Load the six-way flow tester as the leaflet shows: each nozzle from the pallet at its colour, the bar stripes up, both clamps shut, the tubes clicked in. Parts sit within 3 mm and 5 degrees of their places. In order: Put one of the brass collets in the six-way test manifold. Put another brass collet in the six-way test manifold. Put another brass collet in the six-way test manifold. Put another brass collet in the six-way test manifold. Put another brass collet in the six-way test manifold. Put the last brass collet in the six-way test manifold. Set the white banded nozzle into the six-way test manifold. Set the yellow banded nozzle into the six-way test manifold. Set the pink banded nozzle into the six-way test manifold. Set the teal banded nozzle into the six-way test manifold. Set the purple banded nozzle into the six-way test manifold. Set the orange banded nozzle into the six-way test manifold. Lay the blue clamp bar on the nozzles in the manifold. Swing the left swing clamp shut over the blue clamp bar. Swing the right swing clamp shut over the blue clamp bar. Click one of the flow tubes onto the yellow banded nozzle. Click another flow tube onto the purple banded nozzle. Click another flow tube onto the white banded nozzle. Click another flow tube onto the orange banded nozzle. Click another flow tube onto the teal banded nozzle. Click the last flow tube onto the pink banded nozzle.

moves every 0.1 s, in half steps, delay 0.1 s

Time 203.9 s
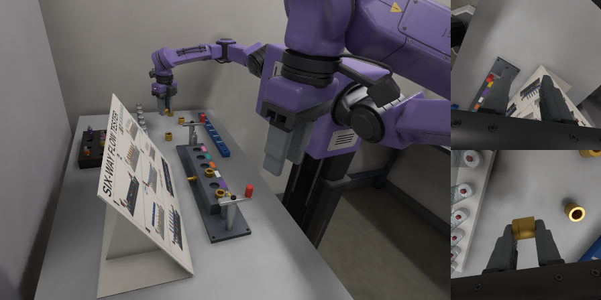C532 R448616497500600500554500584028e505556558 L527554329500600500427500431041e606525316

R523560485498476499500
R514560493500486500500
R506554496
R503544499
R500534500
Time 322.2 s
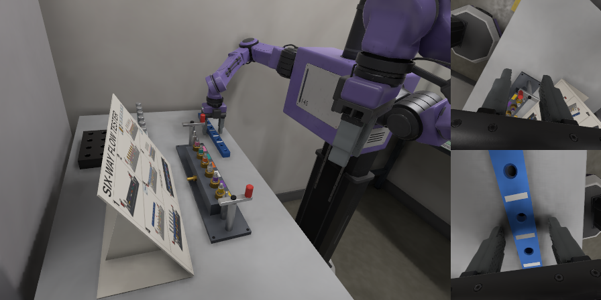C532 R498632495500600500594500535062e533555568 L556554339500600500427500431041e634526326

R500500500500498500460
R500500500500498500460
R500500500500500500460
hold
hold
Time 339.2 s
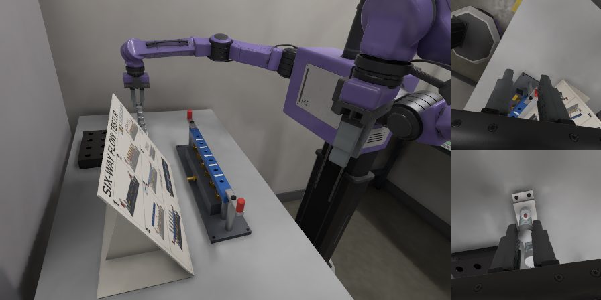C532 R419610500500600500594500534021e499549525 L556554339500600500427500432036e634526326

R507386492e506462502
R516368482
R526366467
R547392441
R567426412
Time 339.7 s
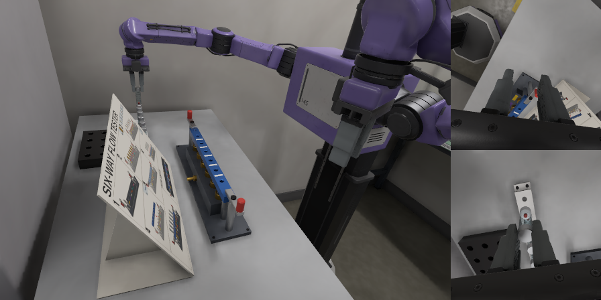C532 R421591498500600499594500534021e500541525 L556554339500600500427500432036e634526326

R583460393
R592482381e509480514
R596492377e508486507
R597498375e502486494
R597498375e500486485
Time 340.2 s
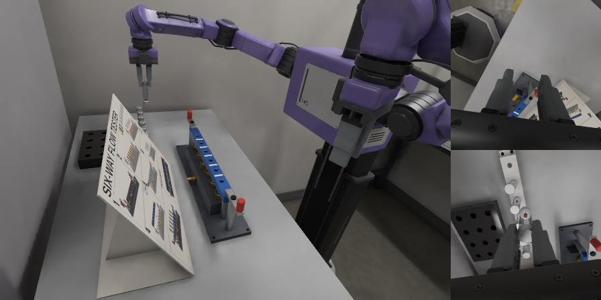C532 R434581479500600500594500534021e502535528 L556554339500600500427500432036e634526326

R599500376e496482473
R599500376e494482465
R597500375e495478457
R597500375e493478446
R597500375e494478439
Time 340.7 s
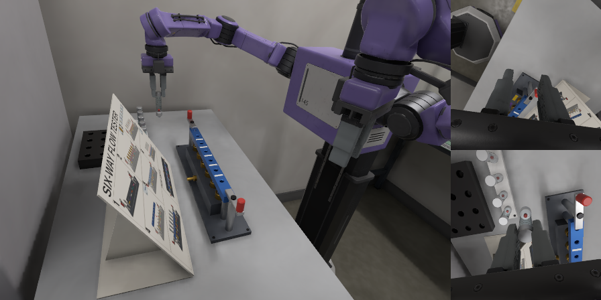C532 R452581456500600500594500534021e502532524 L556554339500600500427500432036e634525326

R596500377e495478431
R596498377e497478426
R596498377e500478418
R596498377e503480411
R596498377e507480406
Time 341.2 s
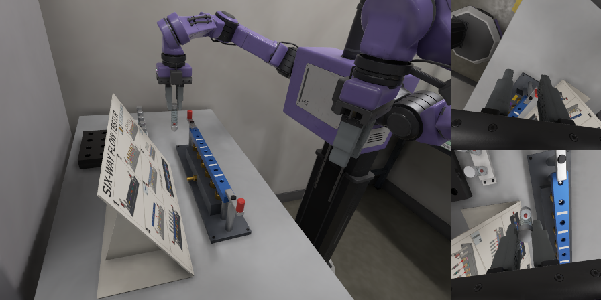C532 R470581432500600500594500534021e501528510 L556554339500600500427500432036e634526326

R596498377e513482402
R596498377e517486397
R596500377e523490393
R596500377e531492390
R596500377e538494386
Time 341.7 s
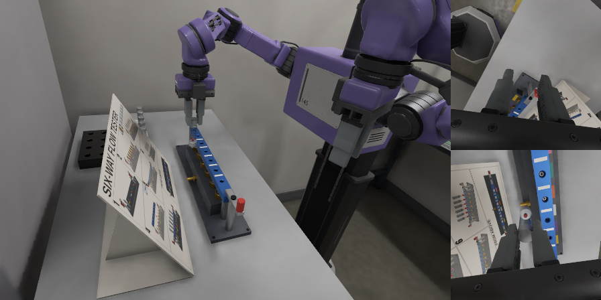C532 R487581409500600500594500534021e503524491 L556554339500600500427500432036e634525326

R593500378e546500385
R589500383e550504389
R573510406e544510410
R552520433e531514437
R530520462
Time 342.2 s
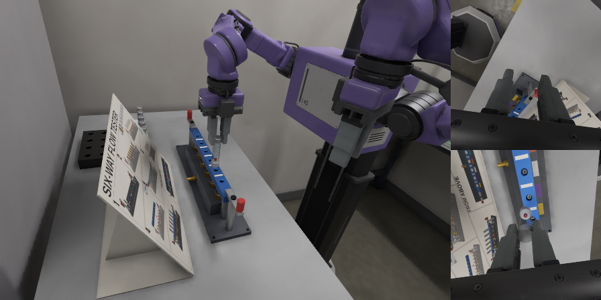C532 R504581386500600501594499534021e511524470 L556554339500600500427500432036e634525326

R514514482
hold
hold
R500500500
hold
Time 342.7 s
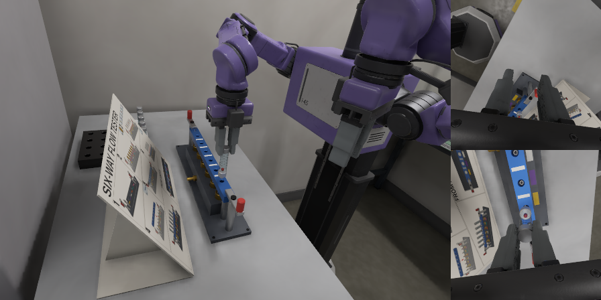C532 R508583382500600500594500534021e513526466 L556554339500600500427500432036e634525326

R499502502
R501508503
R501518503
R501524503
R501528503
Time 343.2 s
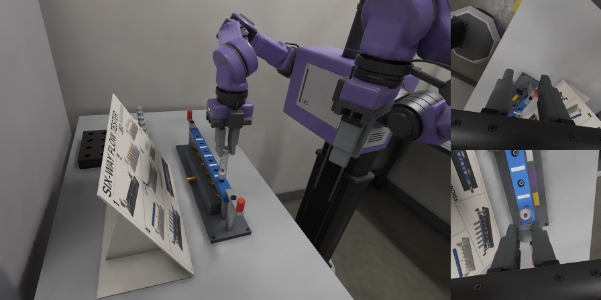C532 R508584382500600500594500534021e513526466 L556554339500600500427500432036e634526326

R499528502
R500530500
R500522500
hold
R500508500
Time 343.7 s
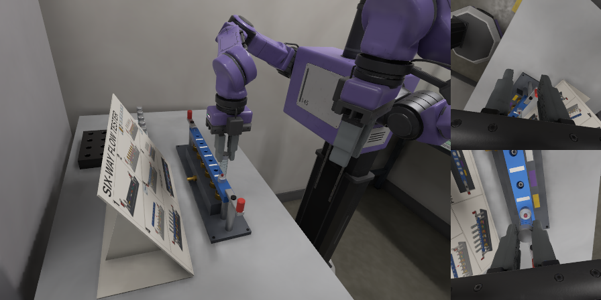C532 R508588382500600499594500534021e512527466 L556554339500600500427500432036e634525326

R500498500
R500494500
hold
hold
hold
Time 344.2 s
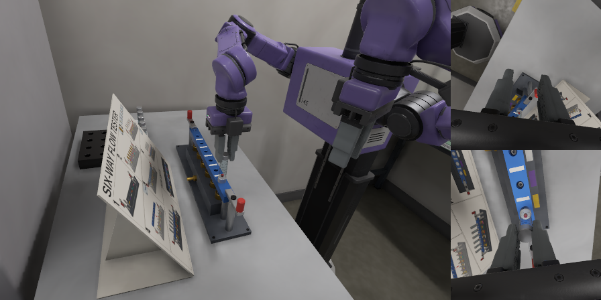C532 R508588382501600500594499534021e512527466 L556555339500600500427501432036e634526326

hold
hold
R500500500
hold
L502500501
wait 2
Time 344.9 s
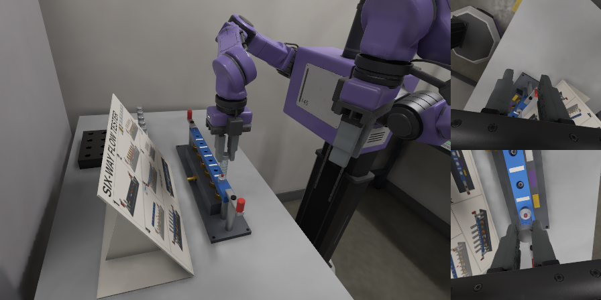C532 R508588382500600500594500534021e512527466 L556554339500600500427500432036e634525326

hold
hold
hold
R500500500500500500514
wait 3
R500494500
R499474502
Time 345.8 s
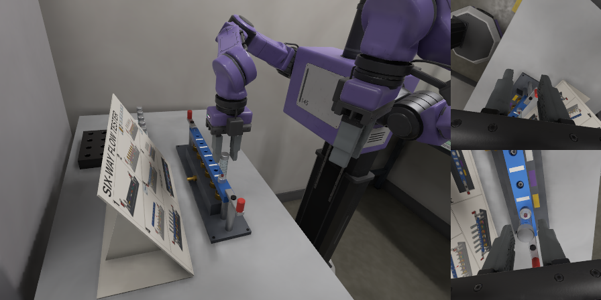C532 R508588382501600500594500534035e512527466 L556555339500600500427500432036e635526326

R495454507499500502500
R478446528
R457452554500500500506
R435476584e462488580
R418498603e451500597
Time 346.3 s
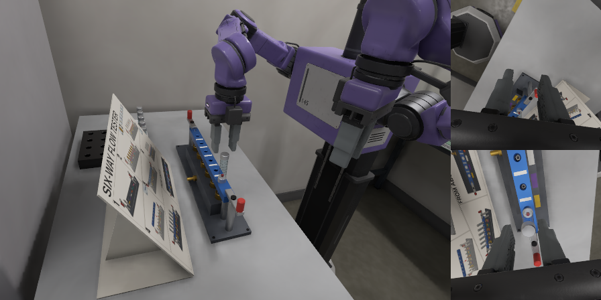C532 R505581386500600499594500534041e511522472 L556555339500600500427500432036e635526326

R410516615e449510607
R405522620e455514609
R405526620e462518608
R405524620e469522606
R405524620e475524602
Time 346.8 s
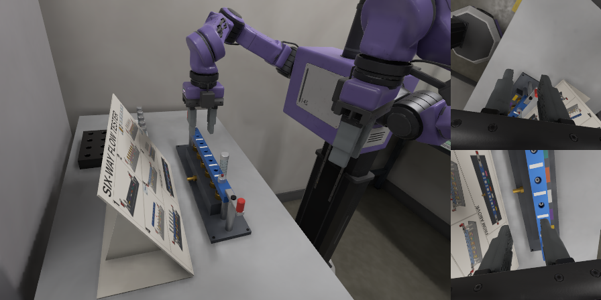C532 R490583405500600499594500534041e503524488 L556555339500600500427500432036e635526326

R405524622e482526600
R405526622e486530596
R405526622
R405526620
R405526620
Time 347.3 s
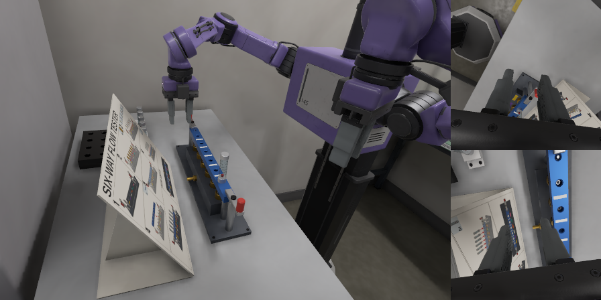C532 R472588427501600499594500535041e500529507 L556555339500600500427500432036e635526326

R405526620501500503500e502530572
R405526620e502534565
R405524622
R403524621
R403524621
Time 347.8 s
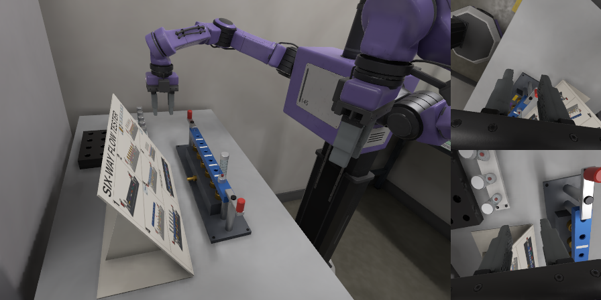C532 R452593452500600499594500535041e500536523 L556554339500600500427500432036e635526326

R405524620e503528531
R405524620e501530524
R405526620e499532514
R405524620
R412528614
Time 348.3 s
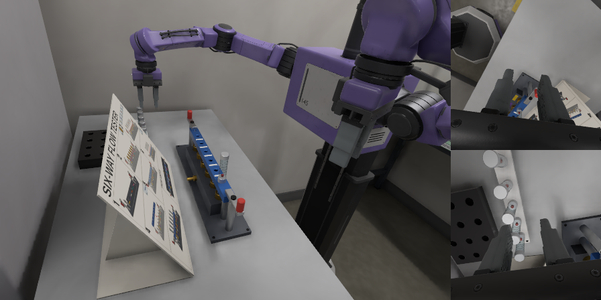C532 R436597472500600499594500535041e501540527 L556554339500600500427500432036e635526326

R431532589
R452534561
R474526533
hold
R494506504
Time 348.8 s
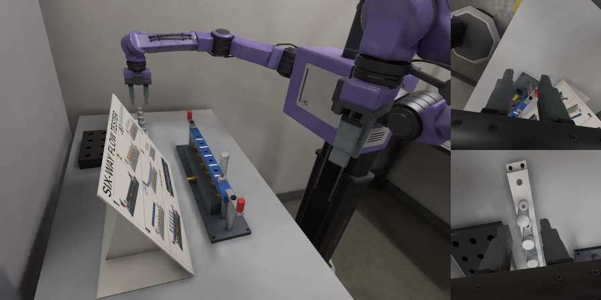C532 R424603489500600500594500535041e499544525 L556554339500600500427500432036e635526326

R497502501
hold
hold
R500512500
R500522500501498498500
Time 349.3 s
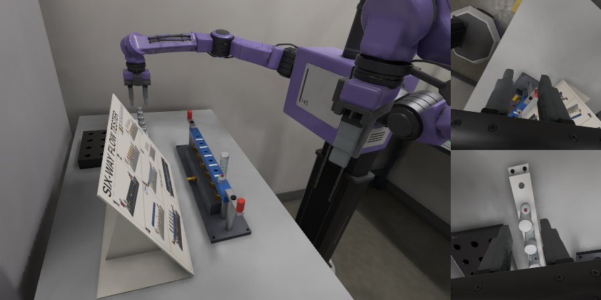C532 R423604489500600500594501535041e499545525 L556555339500600500427500432036e634526326

R499530502
R497530501
R498528499
R500524500
hold
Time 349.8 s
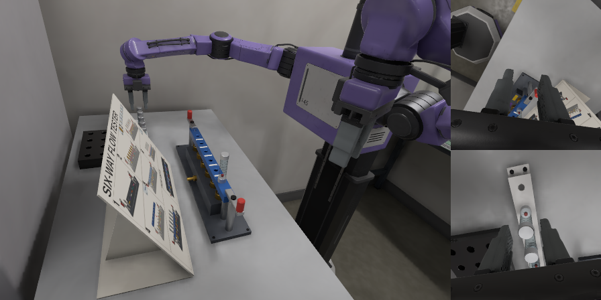C532 R423609489501600500594499535041e499546524 L556555339500600500427500432036e634526326

hold
hold
R500502500502500501460
hold
hold
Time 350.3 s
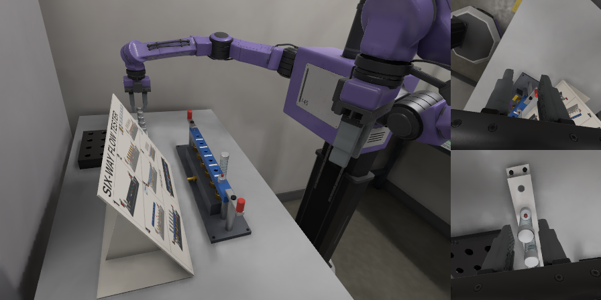C532 R423610490500600500594500535022e499547524 L556554339500600500427500432036e634526326

R500500500500500500500
R500496500
R500478500
R500454500
R503416497e503476503
R507386492
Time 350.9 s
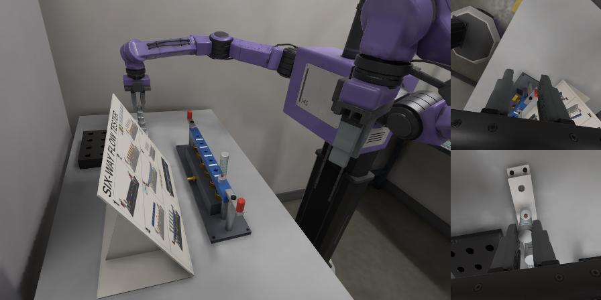C532 R423608490500600501594500535021e499546524 L556555339500600500427500432036e634526326

R516366481
R528366466
R551394441
R572428415
R590462398e511472511
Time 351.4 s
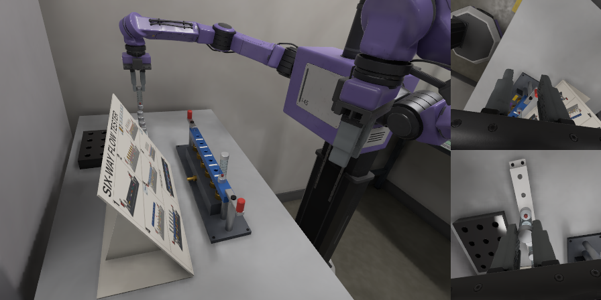C532 R426586485500600500594500535021e500538524 L556554339500600500427500432036e635526326

R599482386e509480506
R604494384
R605498380
R605500380
R605500380e497480464
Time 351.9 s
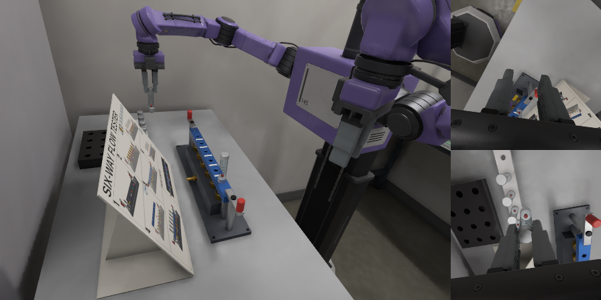C532 R443581465499600501594500535021e502533525 L556555339500600500427500432036e634526326

R605502380e495482457
R605500380e495482448
R605500380
R605500382
R605500382
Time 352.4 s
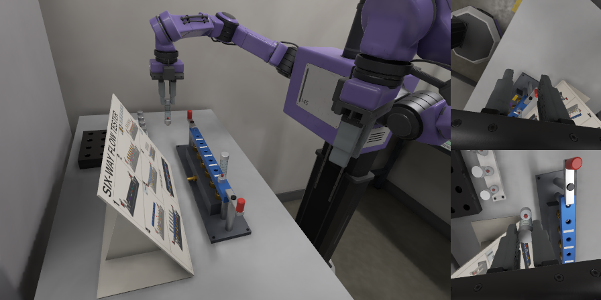C532 R463581442500600501594500535021e501528517 L556554339500600500427500432036e634526326

R605500382e504478420
R605500382e506482414
R605500382e509486407
R605500382e515486403
R603500381e521486397
